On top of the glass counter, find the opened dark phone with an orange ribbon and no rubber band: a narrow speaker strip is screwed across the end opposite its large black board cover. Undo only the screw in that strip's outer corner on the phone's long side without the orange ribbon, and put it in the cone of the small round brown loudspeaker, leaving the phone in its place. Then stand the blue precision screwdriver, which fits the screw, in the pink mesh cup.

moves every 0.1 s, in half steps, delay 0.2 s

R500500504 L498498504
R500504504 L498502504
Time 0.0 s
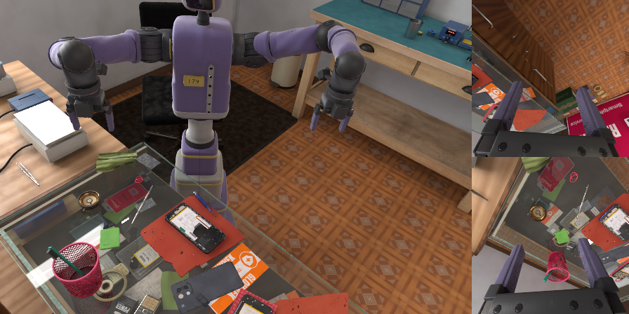C544 R425634407501600500600499506068e402611453 L571635422500600500600500506068e573596478

R499514502e505514494 L498514504e495508493
R499526502e505528494 L498528504e492520494
R499538502e504540493 L499538502e493534492
R499548502e501546494 L501546503e497540492
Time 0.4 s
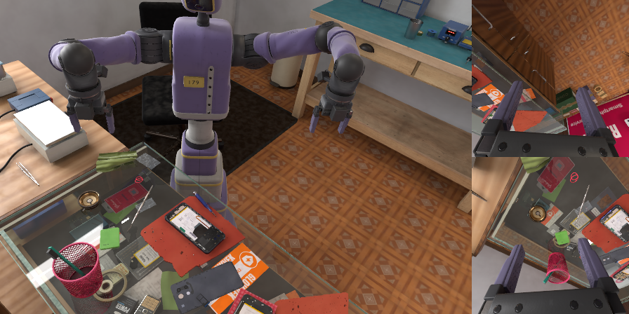C544 R425638407501600501600499506068e402614453 L570639422500600500600500506068e573598478

R500554504e498548495 L500554504e499540493
R500546504e500544496 L498548504e497538492
R500540504e502542492 L498540504e497540492
R499538502e504540493 L498536504e497538492
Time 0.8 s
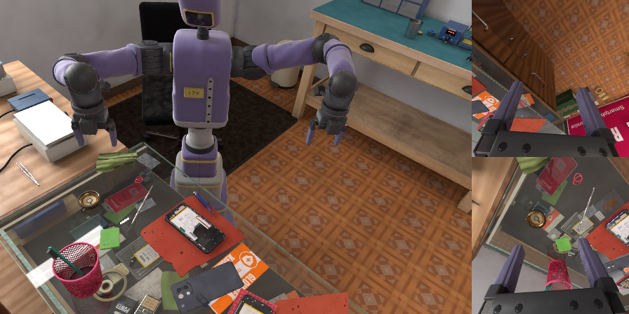C544 R425648407500600501600500506068e401622453 L571649422500600500600500506068e573605478

R499540502e502540492 L500538504e497538492
R500542504e501542494 L500542504e497540492
R500542504e502544492 L499542502e497542492
R499540502e502544492 L499540502e498542490
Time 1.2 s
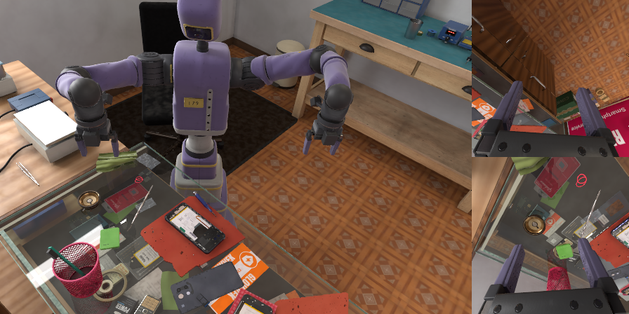C544 R425658407501600501600499506068e400634453 L570659422500600500600500506068e574616478

R499538502e502540492 L500538504e497538492
R500536504e501540494 L500536504e497538494
R500530504e502538492 L498530504e495538493
R500518504e504526493 L497518505e495524493
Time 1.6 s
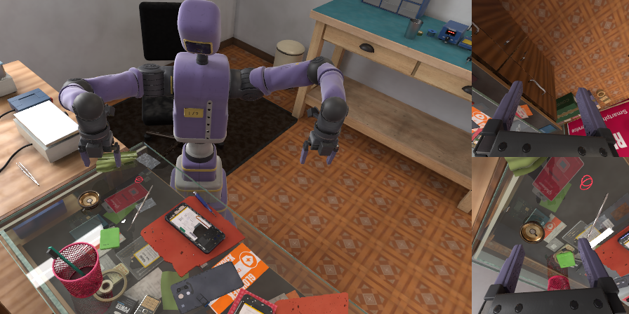C544 R425667407501600500600499506068e400643452 L571668422500600500600500506068e574625478

hold
hold
hold
L501500503
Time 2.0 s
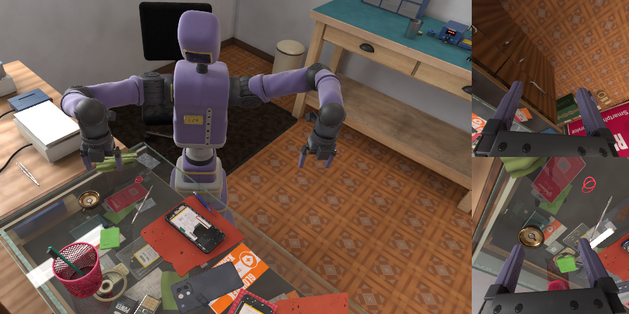C544 R425669408501600500600499506068e400646452 L570670422500600500600500506068e574629478

hold
hold
L500500504499498502500
L505498507496494503500
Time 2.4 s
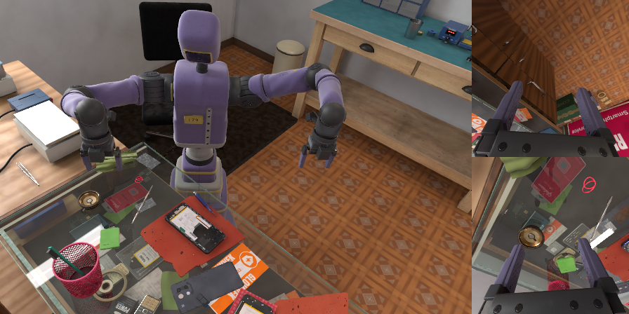C544 R425669408501600500600499506068e400646452 L571670422500600500600500506068e574628478

L512496511495488506500
L519496515492484512500e511508517
L523498516489480517500e514512525
L522500518487476520500e517518529
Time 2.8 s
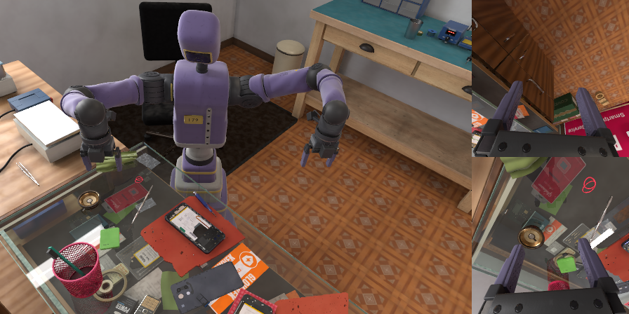C544 R425670408501600501600499506068e400646452 L572670423496600497599504512068e575630480

L522504518485472524500e520530531
L518510518485470528500e523540530
L511514514486472536500e521548529
L499518506485474542500e518556525
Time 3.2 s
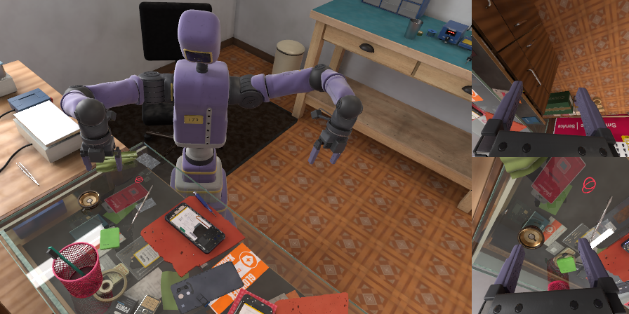C544 R425669408501600501600499506068e400646452 L578671427479596482591526532068e581638490

L486520497485476546500e516562513
L469520486486482549500e511570506
Re504500497 L450518474487488552500e506574489
L430510466490494554500
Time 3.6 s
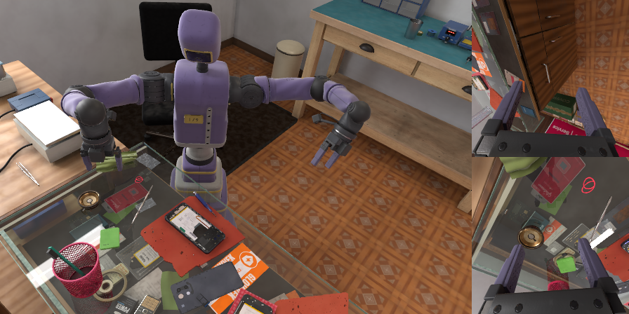C544 R425669408501600501600499506068e400646452 L577674426456583467573555541068e584648494

L411502459494502555500
L396498453500510552500e480572434
L383498448508516545500e470554415
L372500452518522534500e457540404
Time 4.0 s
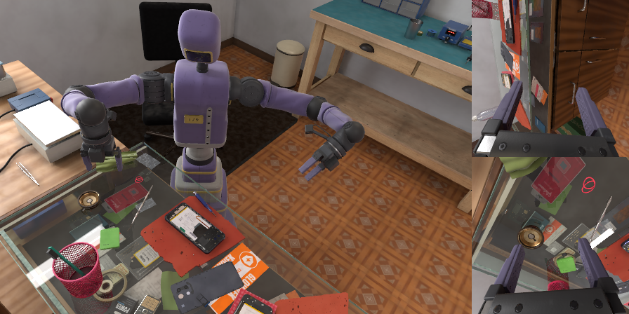C544 R425670408500600500600500506068e400646452 L558676415424553463540583538068e583668485

L361506460530528520500e445522393
L356510469536532505500e435500390
L358508479535532489500e428476395
L368504490533528472500e422454403
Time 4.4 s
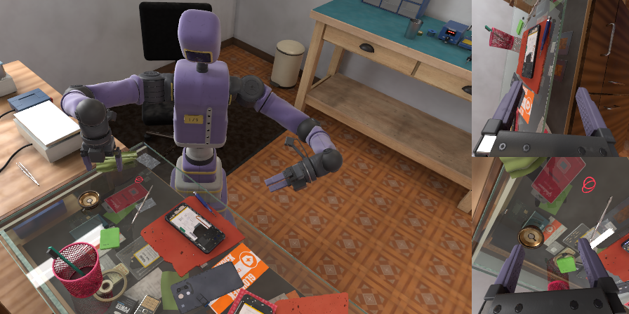C544 R425670407500600500600500506068e400646452 L528678404411544490534580548068e572673463

L380502501528524458500e415442416
L401500505519518451500e414432431
L425496506511512445500e416426450
L445492506503504441500e415422460
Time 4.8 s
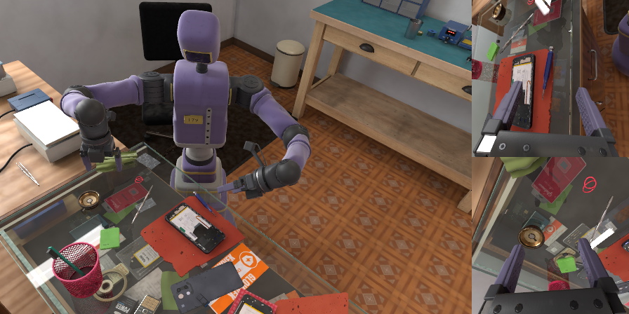C544 R425670407500600500600500506068e400646452 L502679401427566517563555554068e556661445

Re505500494 L463488501497498440500e421426479
L481482497491492444500e425430488
L494478495486490448500e433438499
L501474494484488453500e439446505
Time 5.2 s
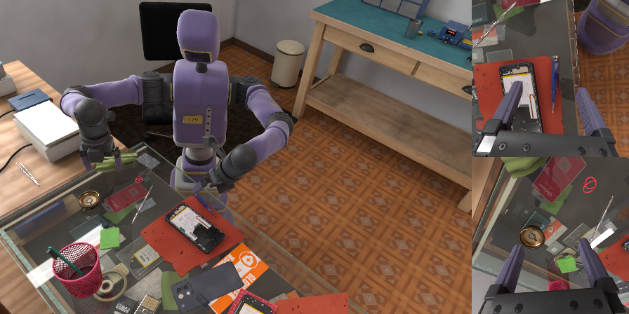C544 R425670408501600501600499506068e400646452 L492676401463591518580522555068e540645440

L506472492482486461500e447456506
L507474495484488469500e455466508
L506478497488490476500
L505484498490492484500
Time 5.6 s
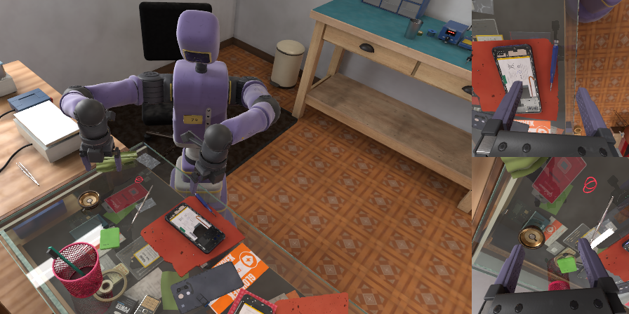C544 R425670408501600501600499506068e400646452 L493671398492600505579503562068e530634441

L506492501493496492500
hold
L504498505500500500500
L502500505
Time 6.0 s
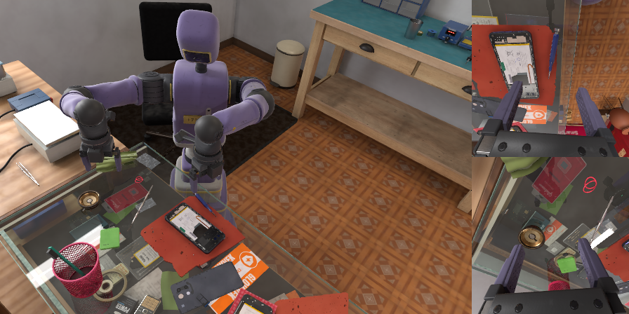C544 R425670407501600501600499506068e400646452 L493668397500600500577500564068e527632442

hold
L502502505500500500460
L503514506
L503528506
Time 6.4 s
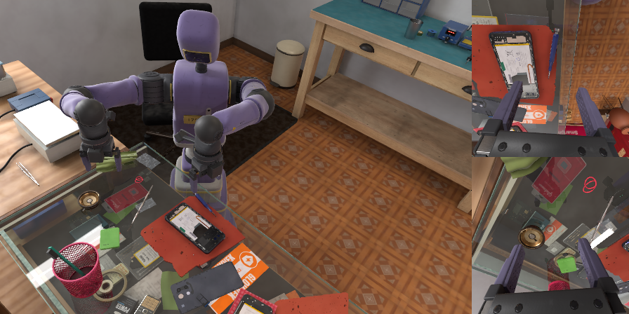C544 R425670407501600501600499506068e400646452 L493668397500600500577500564068e527632442

L503544506
L503556506499500502500
L503558506e511522492
L503550506
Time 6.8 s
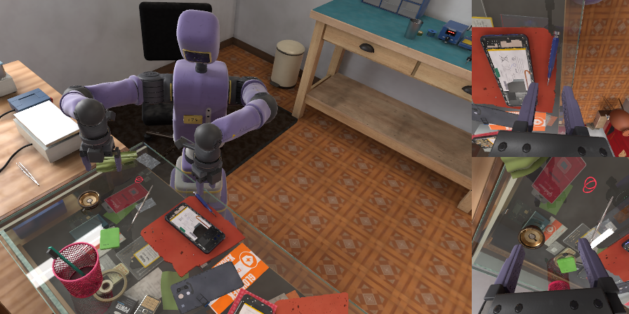C544 R425670407501600500600499506068e400646452 L493676398500600500577500564028e529634441

L502534505
L503520504
L503510504
hold
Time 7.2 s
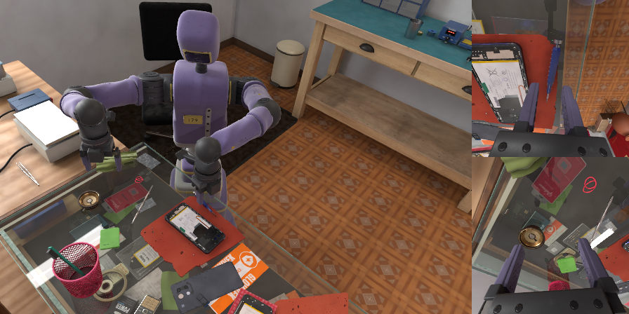C544 R425670407501600500600499506068e400646452 L493686398500600500577500564028e532638440

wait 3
L504498505
L505498507
hold
hold
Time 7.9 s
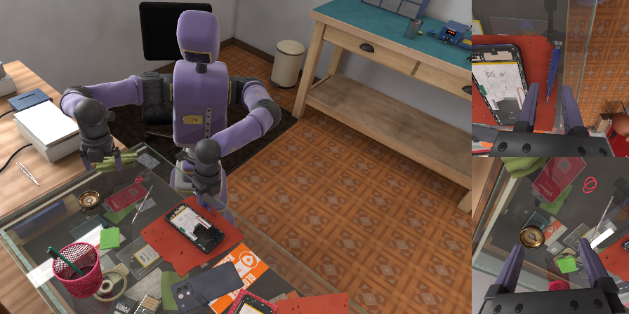C544 R425670407501600501600499506068e400646452 L494687398500600500577500564028e533638440

hold
L503502504
L503506504
L503512504500502500500
L503516504
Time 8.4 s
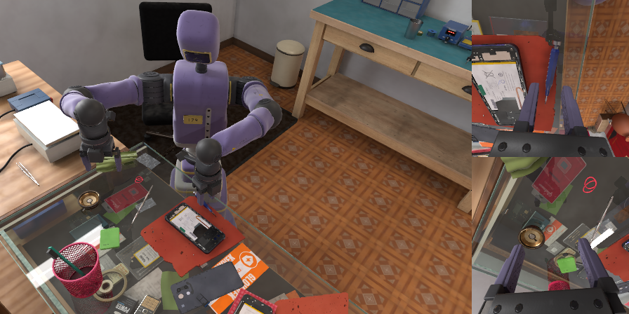C544 R425670407501600501600499506068e400646452 L494687399500600500577500564028e533638440

L503518504500502500500
L501516503500502500500
L501512503
L503508504
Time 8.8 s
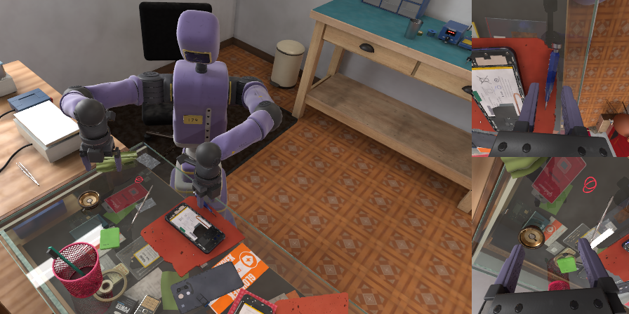C544 R425670407501600500600499506068e400646452 L494691398500600500577500563028e533640439

hold
hold
L503498504500500500472
hold
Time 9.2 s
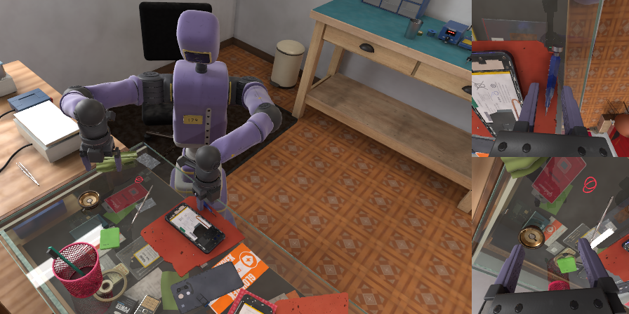C544 R425670407501600500600499506068e400646452 L494692398500600500578500563028e533641439

hold
hold
hold
hold
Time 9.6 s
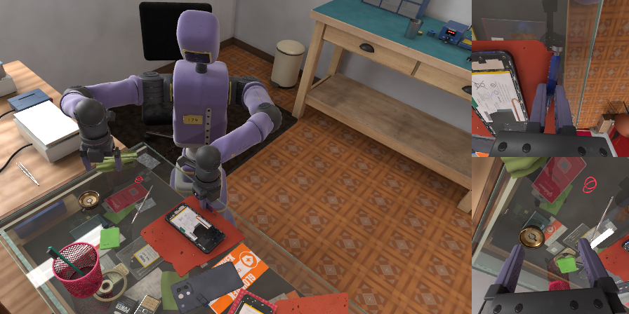C544 R425670407501600501600499506068e400646452 L494692398500600500578500563009e533641439

L502492505
L502486505
L498478508501496507500
L496474512504492513500
L497478514506488519500
L493484519507486526500
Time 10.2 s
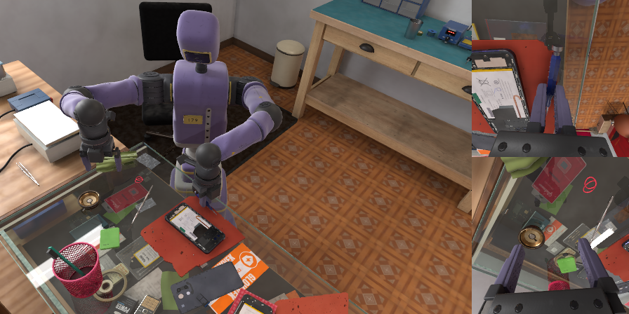C544 R425670407501600501600499506068e400646452 L493689399497600501576502565009e535639440

L492488520509484530500
L492488520511482531500
L491488522511482531500e532508508
L491488522509482530500
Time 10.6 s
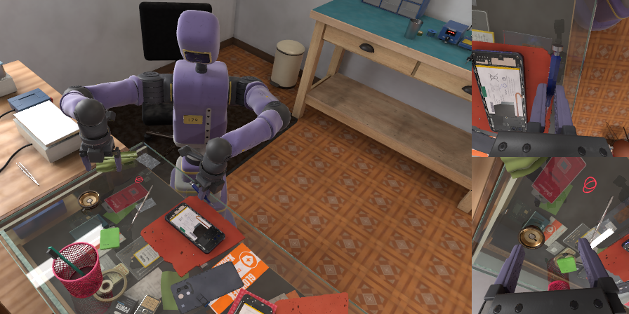C544 R425670407501600501600499506068e400646452 L491686402480598504569511572009e540640441

L490488520509482530500
L491488518509482531500
L493486519509482531500
L492486520511482531500
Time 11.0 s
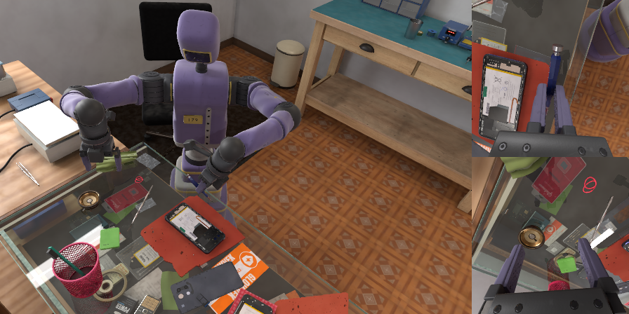C544 R425670408501600500600499506068e400646452 L489683406457590507554520582009e549642443

L490486520511482531500
L491486518509482530500
L494486517509484530500
L493484519509484531500
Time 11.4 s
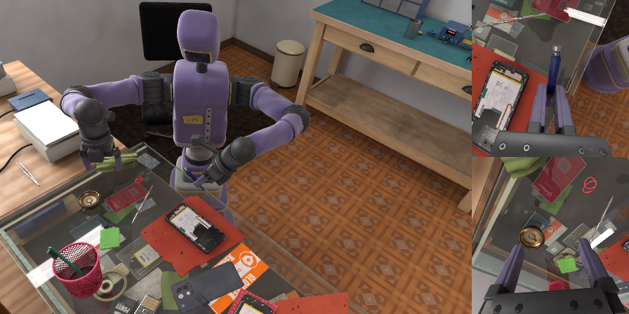C544 R425670407501600501600499506068e400646452 L486680410434575504534525591009e558647448

L493484519509482531500
L494484517509482530500
L494486517511482531500
L494486517510482532500
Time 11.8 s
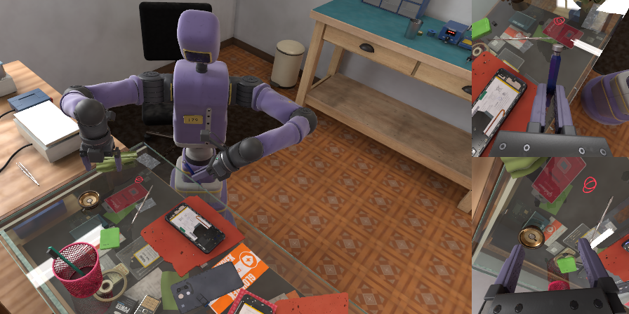C544 R425670407501600501600499506068e400646452 L484677412420560500518525595009e564651451

L494484517509482531500
L494484517509482530500
L495484518509484530500
L495484518509484530500
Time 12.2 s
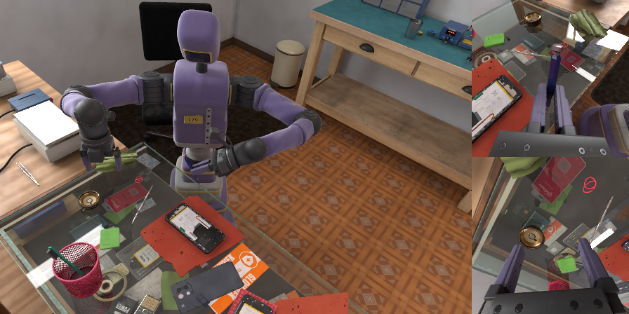C544 R425670408501600501600499506068e400646452 L482674416408538490497519598009e570658457

L494484517509482530500
L494484515509482530500
L495484513508484529500
L497486514507484526500
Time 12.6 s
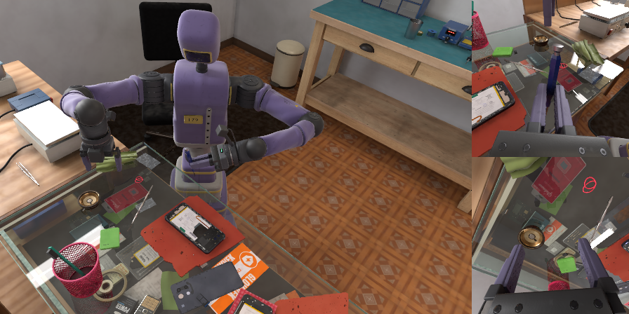C544 R425670408501600501600499506068e400646452 L481671419404520480482511598009e573661460

L498490512505488521500
L498492508504494513500
hold
L500498504499498502500
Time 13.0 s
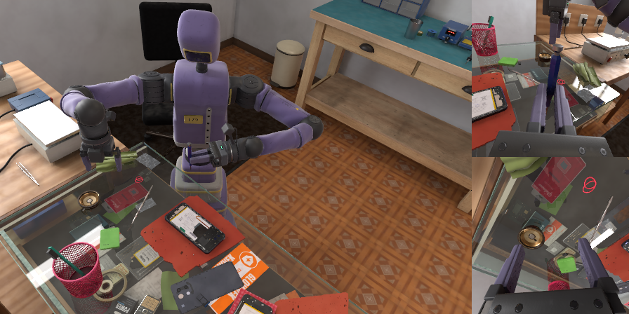C544 R425670408501600501600499506068e400646452 L480668421405502469469501595009e574668464

L500498504
L501498503500500500500
hold
hold
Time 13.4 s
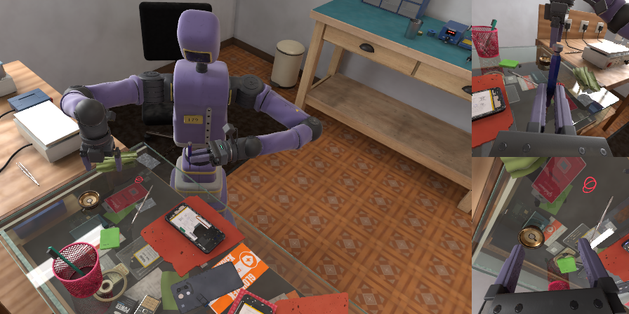C544 R425670408501600501600499506068e400646452 L480668421405500468468500595009e574668464

hold
hold
L498498504
L496498503
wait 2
